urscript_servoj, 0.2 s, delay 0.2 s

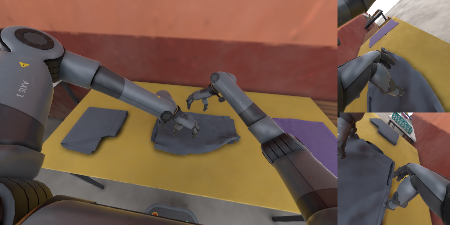R joints 52 26 -35 67 76 -75 -51, 657 -77 289, 0 -2 -100, 15 99 -2, 74, tips 16 1 124, 28 92 125, 6 92 125, -17 92 121. L joints 98 49 -113 116 105 -17 -18, 465 -18 292, -1 0 -100, -5 100 0, 74, tips 17 -1 124, 28 -92 125, 6 -92 125, -17 -92 121. Torso joints 686. Base. Head 9 49. Camera 127 11 827, 65 10 -75, 15 -99 0
servoj([0.8991, 0.4593, -0.6062, 1.1697, 1.3309, -1.3172, -0.8902]) # right
rq_move(58) # right
set_thumb([0.016, 0.001, 0.124]) # right
set_index([0.028, 0.092, 0.125]) # right
set_middle([0.006, 0.092, 0.125]) # right
set_ring([-0.017, 0.092, 0.121]) # right
servoj([1.7152, 0.8611, -1.9767, 2.0180, 1.8407, -0.2941, -0.3182]) # left
rq_move(57) # left
set_thumb([0.017, -0.001, 0.124]) # left
set_index([0.028, -0.092, 0.125]) # left
set_middle([0.006, -0.092, 0.125]) # left
set_ring([-0.017, -0.092, 0.121]) # left
set_torso([0.686])
set_base([0.000, 0.000, 0.0000])
set_head([0.1509, 0.8500])

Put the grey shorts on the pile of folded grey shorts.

servoj([0.9254, 0.3703, -0.6446, 0.9958, 1.3443, -1.2708, -1.0357]) # right
rq_move(59) # right
set_ring([-0.017, 0.093, 0.121]) # right
servoj([1.6492, 0.7110, -1.9984, 1.8989, 1.8198, -0.2421, -0.3352]) # left
rq_move(58) # left
set_thumb([0.017, -0.002, 0.124]) # left
set_base([0.000, 0.000, 0.0003])
set_head([0.1526, 0.8490])
